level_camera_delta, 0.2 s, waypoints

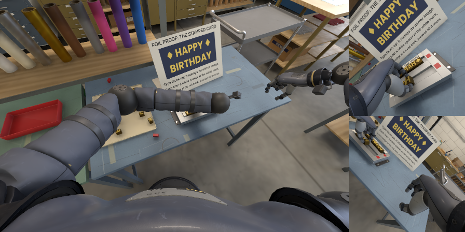R 455 468 407, -3 100 4, -62 -5 78, 21, tips 15 22 125, 15 72 126, 7 43 74, -10 40 66, -21 39 59. L 119 543 381, -2 100 5, 37 6 -93, 9, tips 15 -31 124, 15 -65 125, 6 -45 62, -10 -43 56, -22 -42 51. Base. Camera 600, 0 85 52, 100 0 0

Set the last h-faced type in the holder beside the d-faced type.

R500500500500500500501t500500500i500500500m500500500r500500500l500500500 L497504499500500500491t502482494i503519494m500500500r500501500l501501500 B500500500
